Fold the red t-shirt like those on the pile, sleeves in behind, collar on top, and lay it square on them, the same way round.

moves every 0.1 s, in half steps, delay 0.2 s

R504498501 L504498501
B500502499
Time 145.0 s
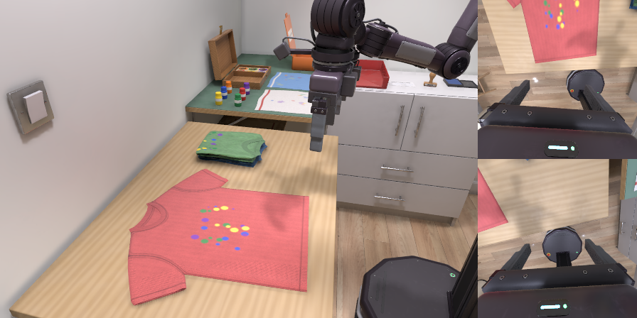C530 R576599495500600500539500592110e661570515 L540575398500600500539500592110e596475359

B500506497
R502500500 B501512493
B502518490
B502524487
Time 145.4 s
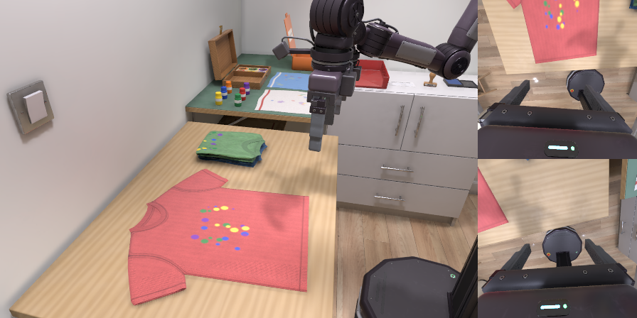C530 R576599495500600500540500592110e660570514 L539574398500600500540500592110e595475358

B502530485
B503535482
B503539479
B503543476
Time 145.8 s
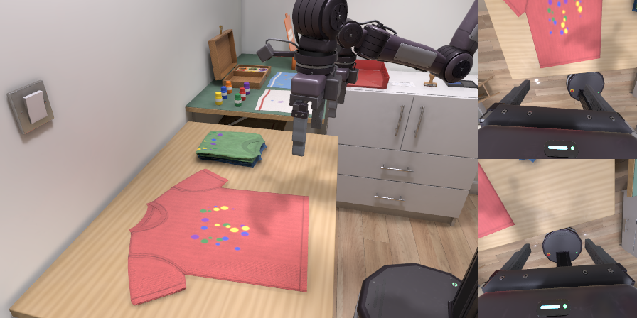C530 R572599490500600500543500590110e657570505 L532575394500600500543500590110e587475352

B504546475
B505549474
B505551472
B505554471
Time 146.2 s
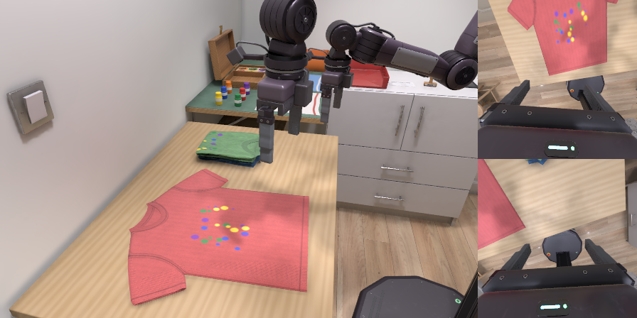C530 R565599479500600500551500586110e652570490 L517575387500600500550500586110e570475343

B505555470
B505555470
B505555471
B505554471
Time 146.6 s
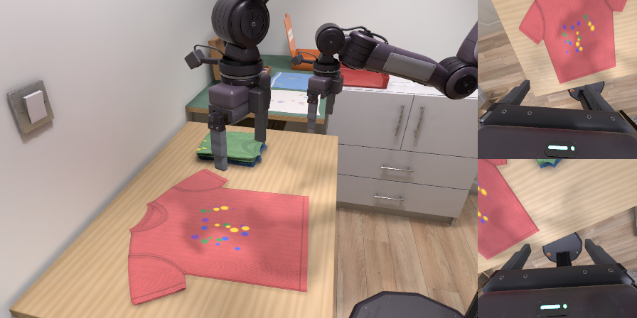C530 R555599469500600500558500581110e643570472 L499575381500600500558500581110e548475332

B504552471
B504550473
B504548474
R504498501 B504544476
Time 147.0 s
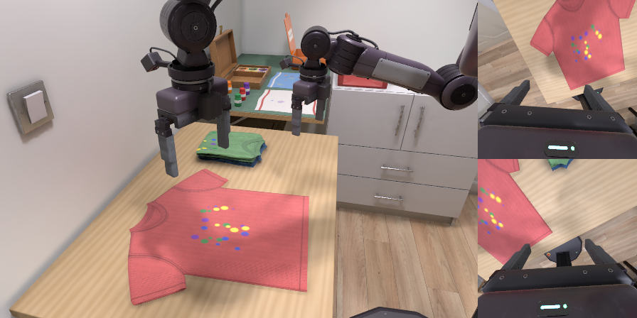C530 R545599459500600500565500576110e633570454 L481575377501600500565500576110e525475324

B504540478
B503536481
B502531483
B502526486
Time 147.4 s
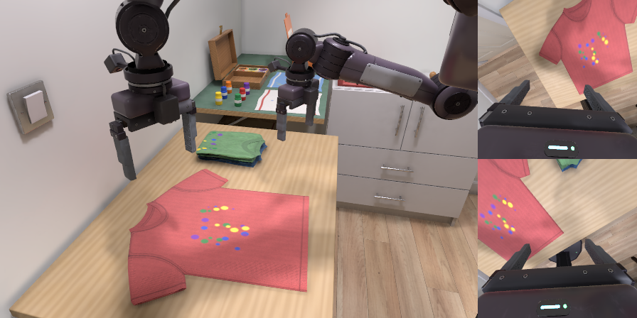C530 R536599452500600500571500571110e623570440 L466575375501600500571500571110e506475318

B502521489
B501515492
B500509495
hold
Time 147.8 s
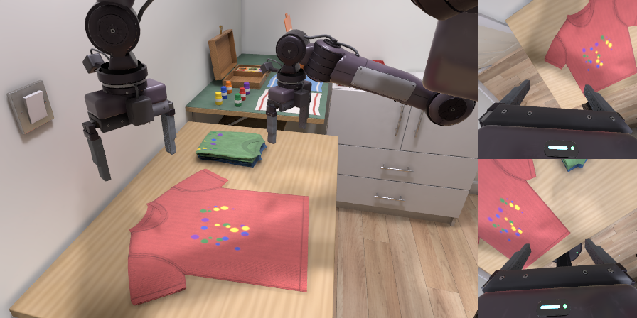C530 R531599449500600500573500568110e616570432 L459575374500600500573500568110e494475315

L506496501
hold
hold
hold
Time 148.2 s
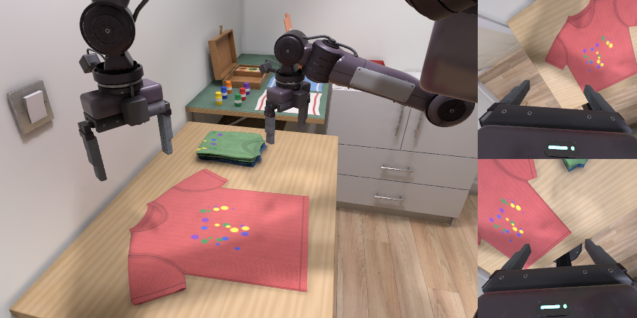C530 R530599448500600500574500567110e615570430 L457575374500600500574500567110e492475315

hold
hold
L502498500502500502500
L498502500503502505500
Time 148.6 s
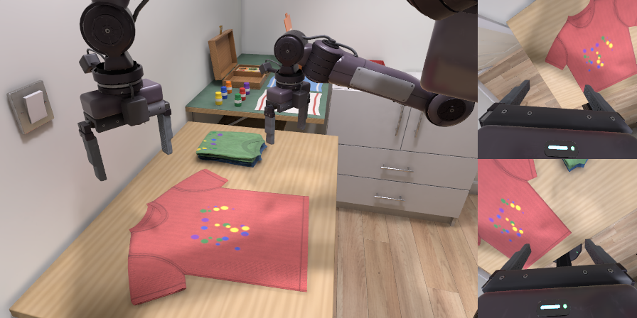C530 R530599448500600500574500567110e615570430 L457575374500600500574500567110e492475315

L494506497505502507500
L488510496507502509500
L484516498509504511500
L480518499512506514500
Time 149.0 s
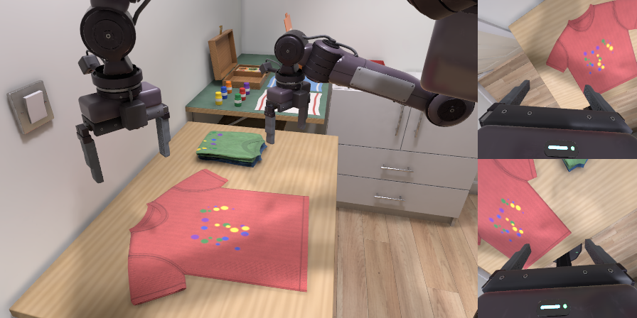C530 R530599448500600500574500567110e615570430 L455576374497600503575500567110e492477313

L480520501512506516500
L481524505513504520500
L482526512515504522500e513558463
L483526518515504522500e512564469
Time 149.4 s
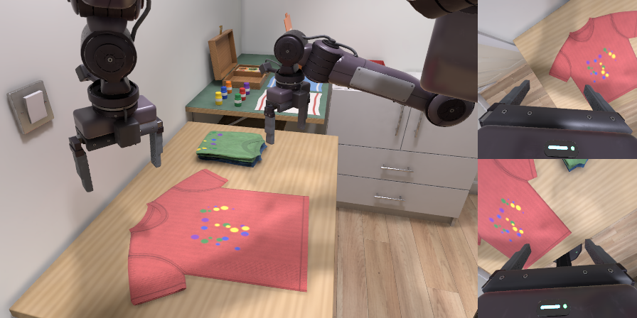C530 R530599448500600500574500567110e615570430 L450581374486598512577503564110e494483307

L486526526515502524500e513570478
R504500501 L491526533513502524500e515576480
L496524542513502524500e516584488
L503522553515500526500e521594493
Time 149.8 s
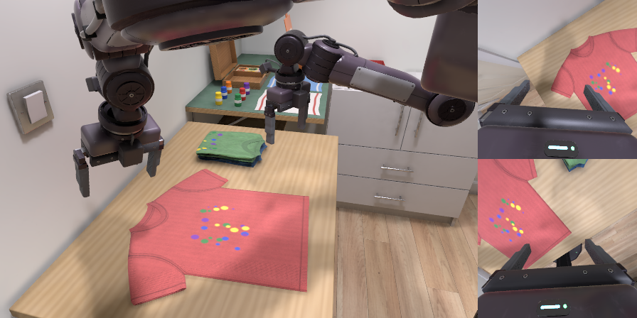C530 R530599448500600500574500567110e615570430 L446588379470592524577509563110e497498299

L512516562513498526500e522600503
L518508571511496524500e520600517
L523498582511494522500e520600531
L524488586509492519500e521600541
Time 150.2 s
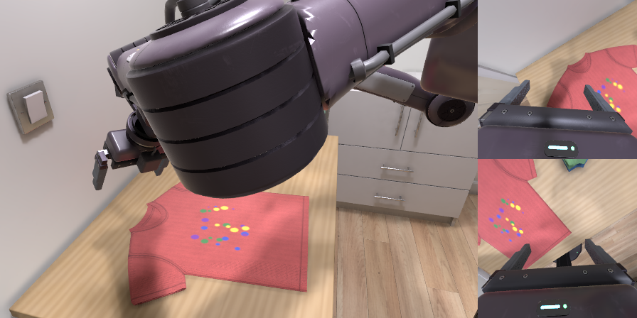C530 R530599448500600500574500567110e615570430 L446592390455584531575516564110e501517298

L521476584510490517500e521594553
L510464576508484515500e522586562
L499456563506476513500e523580570
L490456543503470506500e522572574
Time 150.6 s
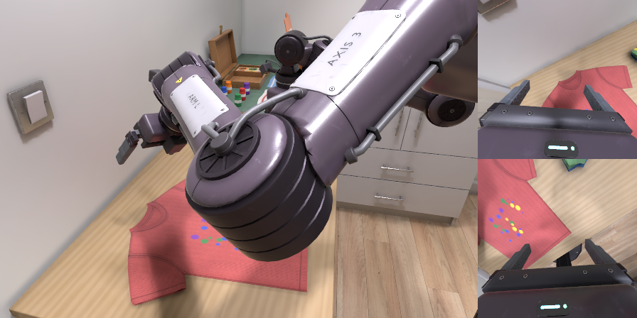C530 R530599448500600500574500567110e615570430 L450589411440573534567522571110e505539306

L483462522502466500500e526562578
L481470507501462492500e526552578
L489486494498462484500e525542580
L499498490497464475500e526534578
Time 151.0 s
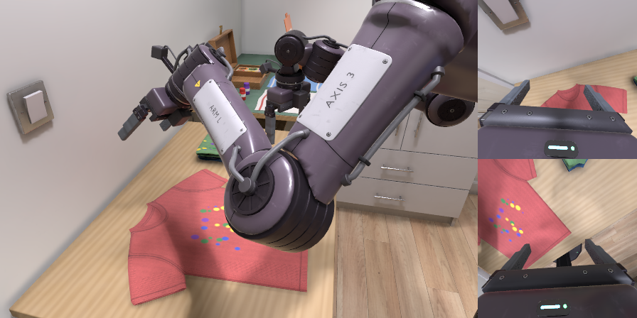C530 R530599448500600500574500567110e615570430 L447581419432571519547522585110e511556323

L511508491496468469500
L525516497499474465500
L533520507501480464500
L541522514501484464500e519508565
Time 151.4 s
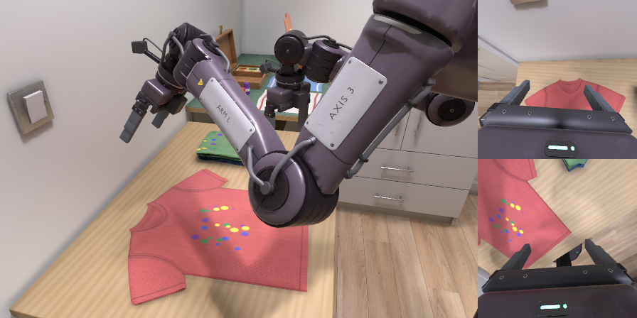C530 R530599448500600500574500567110e615570430 L447581418446584501528516595110e518564340

L544520518503488464500e514502556
L546518520505492466500
L543516522504494470500
L539512522503496476500
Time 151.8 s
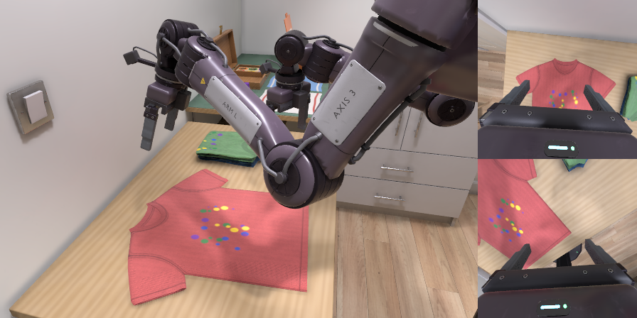C530 R530599448500600500574500567110e615570430 L456586421472596499521508598110e524567355

L536508519503498480500e508496531
L528504516502500484500e503496523
L519502511501500490500
hold
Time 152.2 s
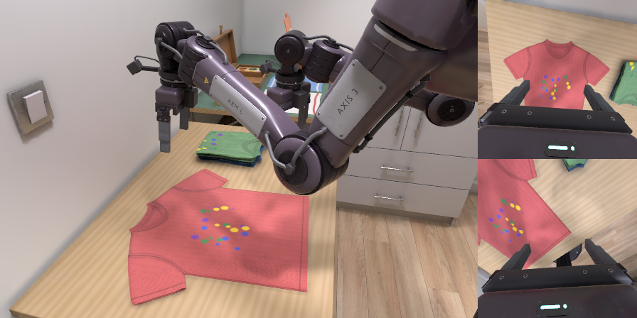C530 R530599448500600500574500567110e615570430 L464589426490599500519502598110e528567363

L504500501502500498500
hold
hold
hold
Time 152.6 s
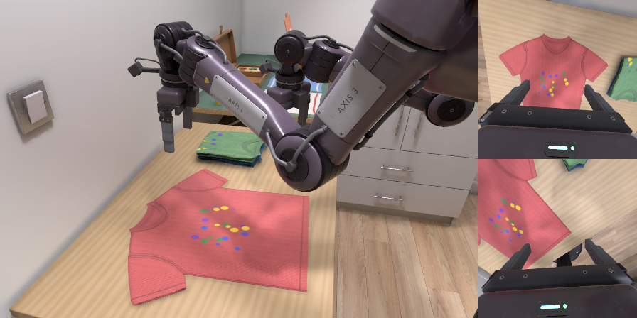C530 R530599448500600500574500567110e615570430 L465590427494600502519499598110e529567366

hold
hold
L506496499
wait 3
R502502500 L504500501
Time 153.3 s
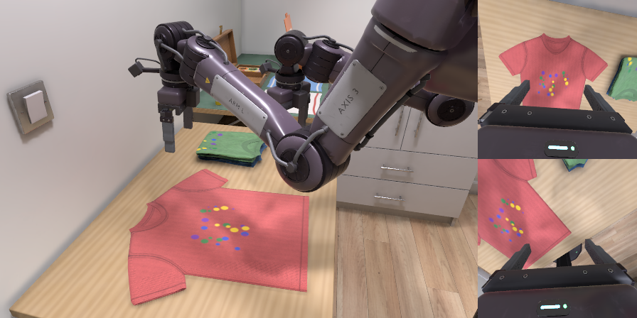C530 R530599448500600500574500567110e615570430 L466590427493600502519500598110e529567365

R502512500e496510499 L504510501e494510501
R504526501e496528501 L504526501e494526503
R504538501e496538501 L502538498e497538504
R502548500e498540500 L502546500e499540504
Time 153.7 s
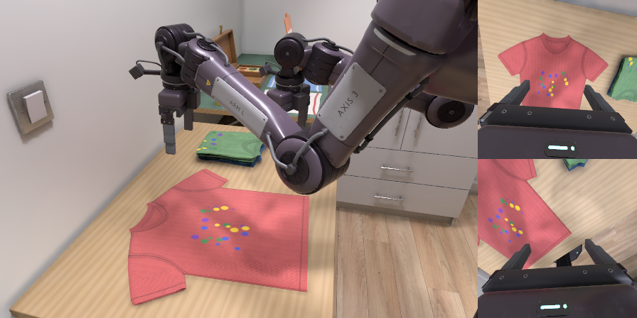C530 R530601448500600500574500567110e615571430 L466592427493600502519500598110e529568365

R502548498e498540498 L504546501e500540502
R504542499e498540500 L504542499e498538502
R504536501e496538499 L502538498e497538504
R502538500e496538499 L502538500e497538504
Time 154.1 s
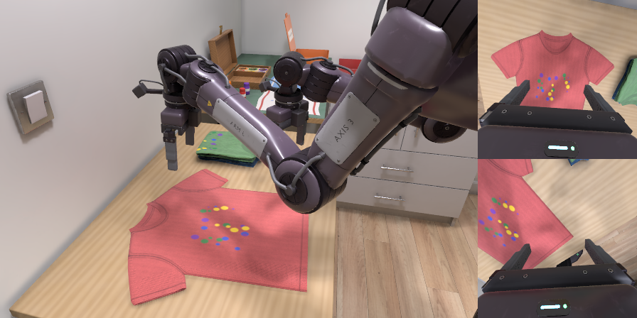C530 R530612448500600500574500567110e615580430 L466602427494600502519500598110e529577365

R502538498e496538501 L504538501e497538504
R502538500e496538501 L502536500e495538503
R504536501e496538499 L502536500e495538503
R504530501e494538501 L504530501e495536505
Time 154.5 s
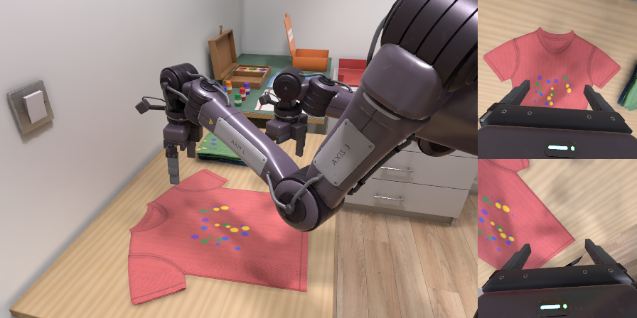C530 R530620448500600500574500567110e615589430 L466610427493600502519500598110e529586365

R502518498e494530503 L504516499e495528507
hold
hold
hold
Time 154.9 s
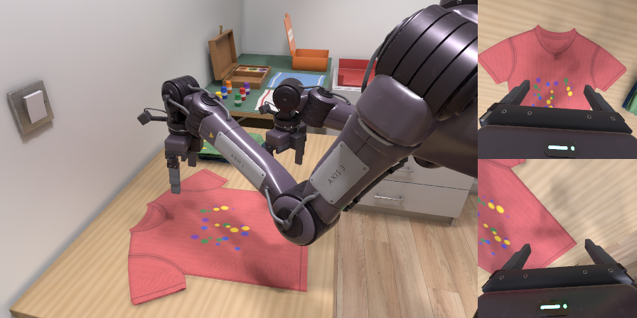C530 R530626448500600500574500567110e615597430 L466617427493600502519500598110e529594365

hold
hold
R509510495500496500494 L497508510500500500494
R514520488502492502487 L489514519500500500487
R517528482503490505500 L487516524
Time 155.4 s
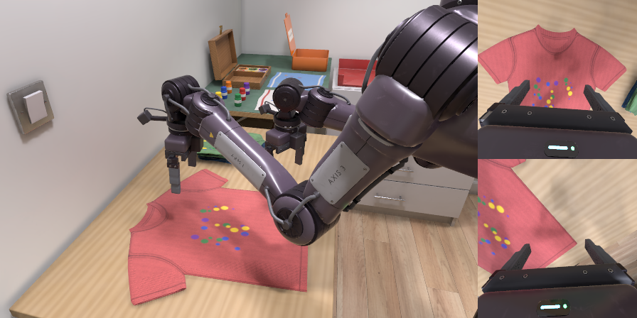C530 R530626448500600500574500567110e615597430 L466617427493600502519500598110e529594365

R517528480503490505479 L484518528500500502479
R517528480502488502500 L484522528
R519530480502486502490 L482524528500500502491
R519528478503486505500 L482528530
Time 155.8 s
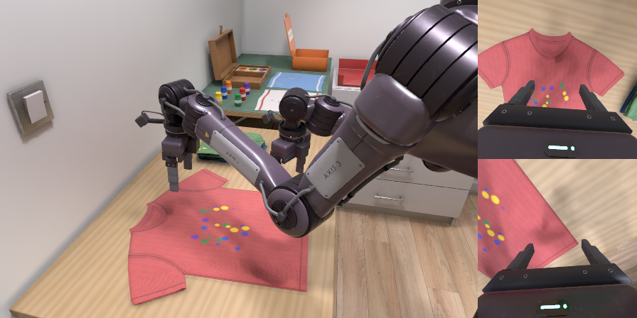C530 R533632444498600502569500572089e621599429 L462621432493600501519500598089e527592369

R519526480503486505492 L482530530500498500492
R519524482502484502500 L482530528
R517520482502480502494 L482530528500500500493
R517518482502476502500 L482532528
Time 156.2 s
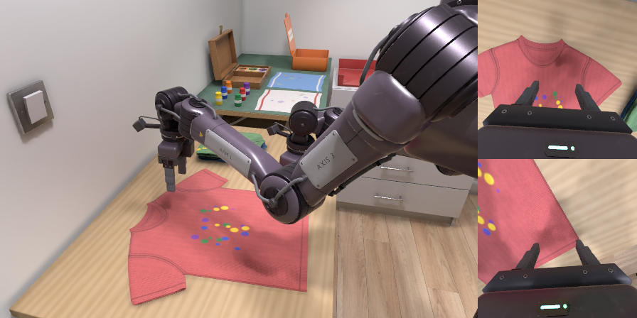C530 R536638440495600504561500579071e627601427 L458628439493600501519501598072e524589374

R516518484500472502494 L484534526500500500494
R516516486500472502500 L485534522
R516512488500474502495 L485534520502500500495
R514510488500476500500 L487532518
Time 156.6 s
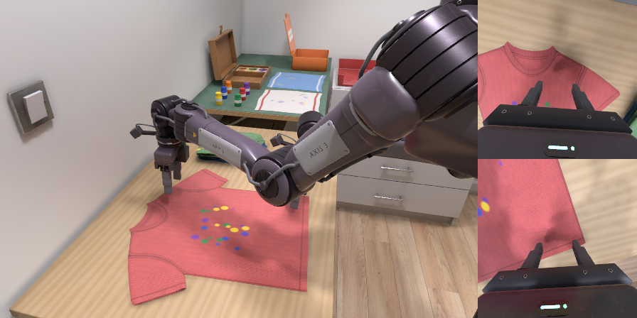C530 R539643436493600503545500589059e633602425 L453635445494600500519501598059e520584380

R514510490500478500496 L488530516500500500496
R511508491500480502500 L490526515
R509504493502482502500 L492522511
R507500495502490500500 L497512506
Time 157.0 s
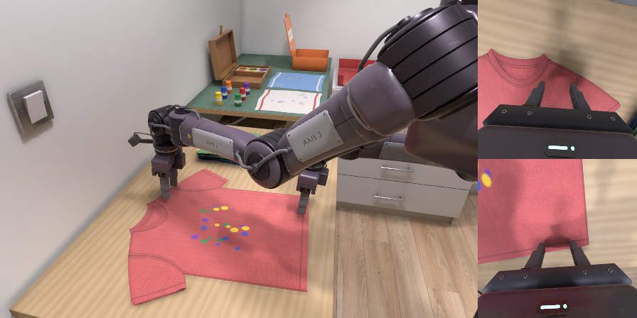C530 R542646433492600502527500596050e636602423 L450643449494600500519501598050e516577385

hold
hold
hold
hold
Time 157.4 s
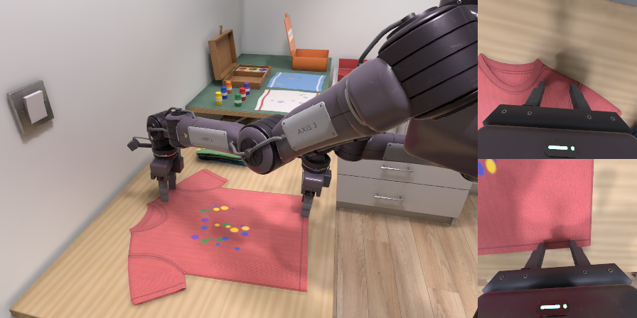C530 R543646432492600502519500598050e638602422 L448647451494600500518501598050e514573388

hold
hold
R504498501 L505496497
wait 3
R502500500 L502498498
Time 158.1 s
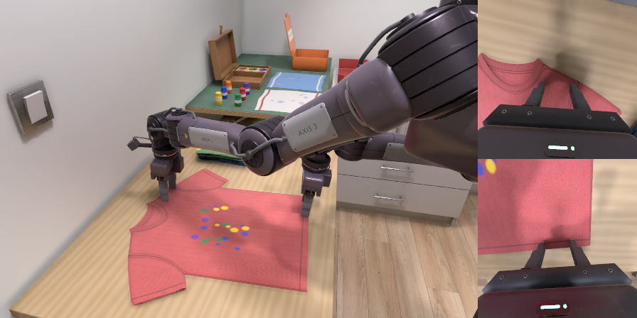C530 R543646433492600502519500598050e638602422 L448647451494600500518501598050e515574387

R502502500 L502500498
R502504500 L502502498
R502504500 L504504499
R502504498 L504504499
R502504498 L504504499
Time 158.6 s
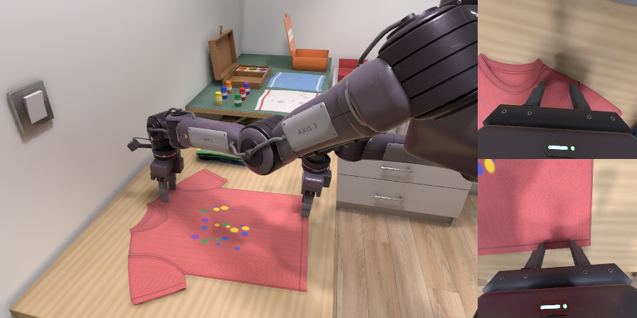C530 R543647433492600502519500598050e638602422 L448647451494600500518501598050e514573388

R502504500 L502502498
R502506500 L502502498
R500506500 L505502497
L505502497
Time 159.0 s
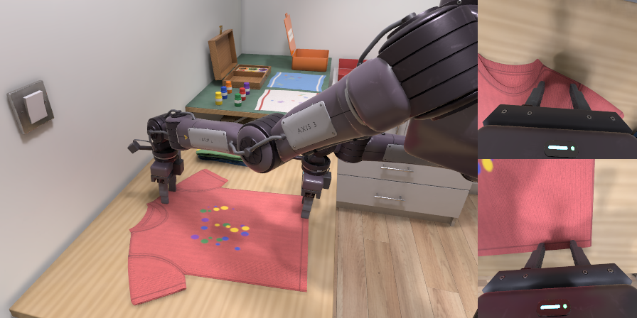C530 R543648433492600502519500598050e638602422 L448649451494600500518501598050e514572388

R502502500
hold
hold
hold
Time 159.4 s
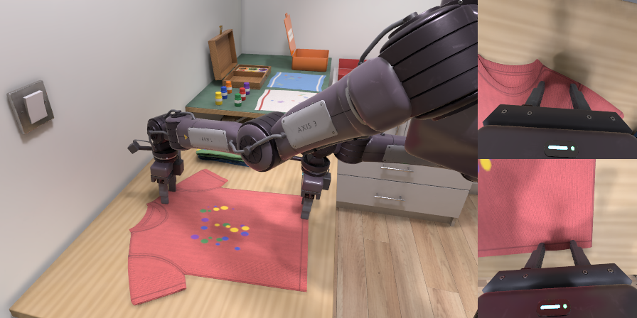C530 R543649433492600502519500598050e638602422 L448649451494600501518500598050e514572388

L505504497
R502504500
hold
R502506500
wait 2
R502504500500500500494 L505504497500500500494
hold
L505506497
R502506500
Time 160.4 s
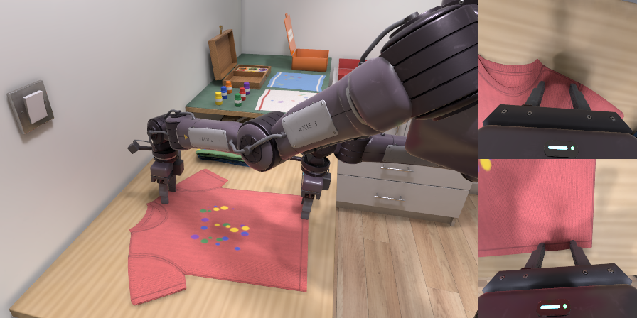C530 R543649433492600502519500598050e638602422 L448649451494600501518500598050e514572388

hold
hold
R502504500500500500494 L505506497498502498495
hold
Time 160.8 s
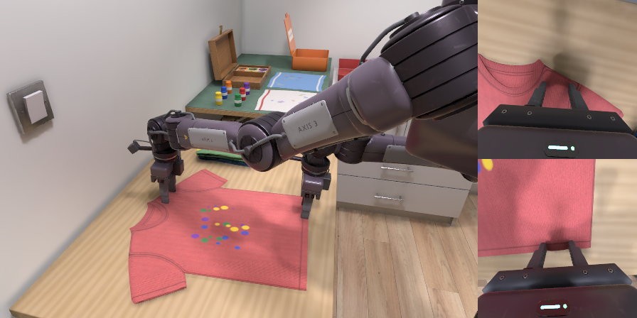C530 R543649433491600502519500598045e638602422 L448649451494600501518500598044e514572388

L505506497500500500497
R502506498 L505506497500500500490
R502506498500500500495 L505506497500500500497
hold
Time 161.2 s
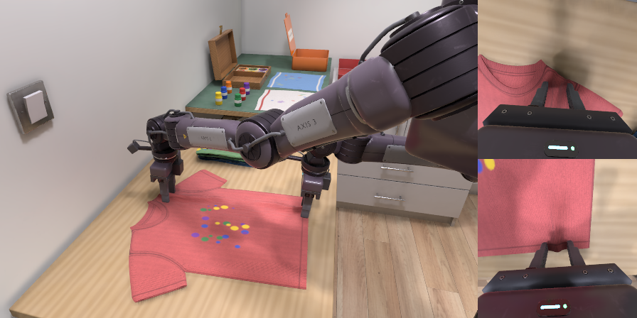C530 R543649433491600502519500598039e638602422 L448649451495600501519500598037e513571389

R502506500500500500497
hold
L505504495
hold
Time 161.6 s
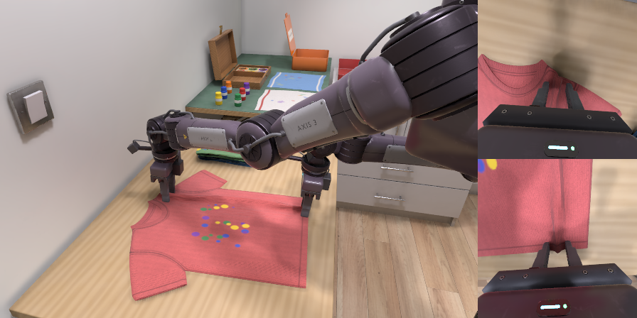C530 R543649433491600502519500598031e638602422 L448649451495600501519500598033e513571389

hold
R502504500
R502504500500500500503 L505506497
hold
R502506500
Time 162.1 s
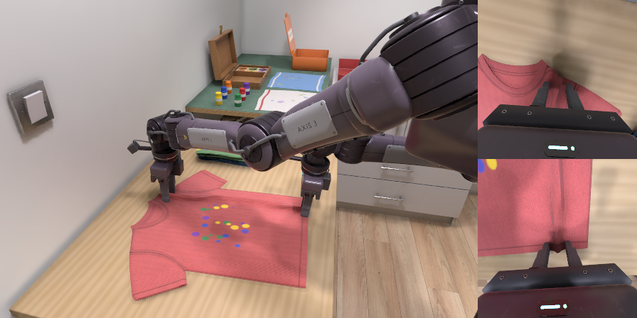C530 R543649433491600502519500598031e638602422 L448649451495600501519500598034e514572388

hold
R502506500500500500497
hold
L505504497
R502506500500500500509
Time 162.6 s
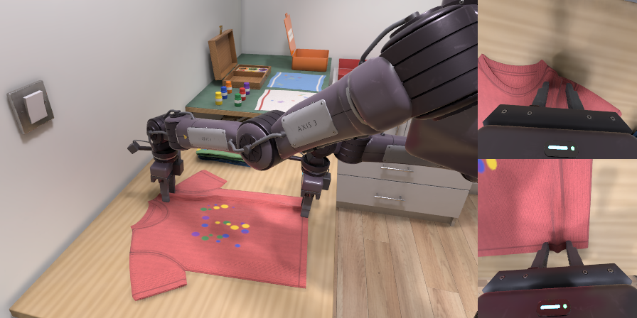C530 R543649433491600502519500598034e638602422 L448649451495600501519500598034e513571389

L505506497
hold
hold
hold
hold
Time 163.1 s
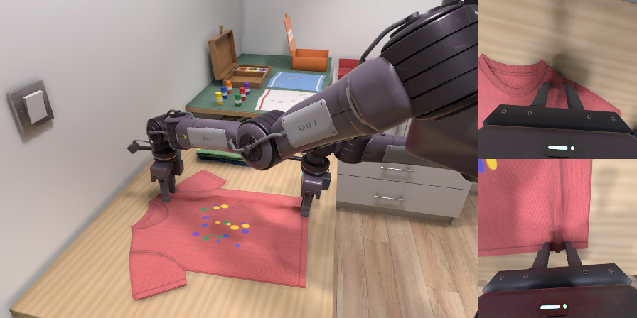C530 R543649433491600502519500598031e638602422 L448649451495600501519500598034e513571389

hold
hold
L505504497
hold
L505506497
R502504498
hold
R502506500
hold
L505504497
hold
L505506497
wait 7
L505504497
hold
L505506497
hold
hold
